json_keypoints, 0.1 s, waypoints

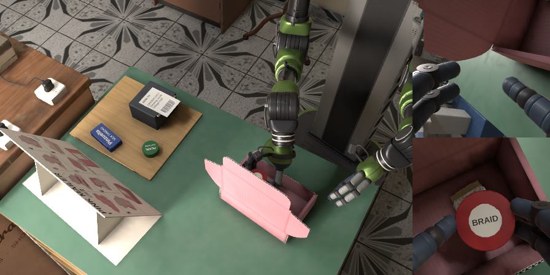R 575 33 895, 40 -19 -89, -29 -95 7, 49, tips 0 -30 145, 12 35 147, -12 36 146. L 513 233 950, 90 -25 -37, -44 -32 -84, 40, tips 0 29 145, 12 -28 147, -12 -28 147. Base. Camera 1075 354 1989, -38 -40 -83, -68 73 -4
{"right": {"points": [526.3, 55.8, 1002.3, 584.9, 65.9, 892.6, 564.8, 0.5, 897.3], "thumb": [0.0, -30.1, 144.6], "index": [11.5, 35.0, 147.0], "middle": [-11.5, 36.2, 146.2]}, "left": {"points": [405.5, 262.8, 994.2, 499.9, 223.8, 924.5, 526.0, 243.0, 974.9], "thumb": [0.0, 29.1, 145.2], "index": [11.5, -28.0, 146.7], "middle": [-11.5, -27.8, 146.5]}, "base": [0.0, 0.0, 0.000]}

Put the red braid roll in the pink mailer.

{"right": {"points": [526.7, 55.9, 959.5, 582.8, 58.9, 850.1, 566.6, 7.4, 853.7], "thumb": [0.0, -18.6, 142.2], "index": [11.5, 17.3, 143.8], "middle": [-11.5, 31.8, 145.5]}, "left": {"points": [405.5, 261.7, 994.5, 500.1, 222.8, 925.1, 525.9, 241.7, 974.9], "thumb": [0.0, 29.1, 145.9], "index": [11.5, -27.5, 146.7], "middle": [-11.5, -27.1, 146.7]}, "base": [0.1, 0.0, 0.000]}
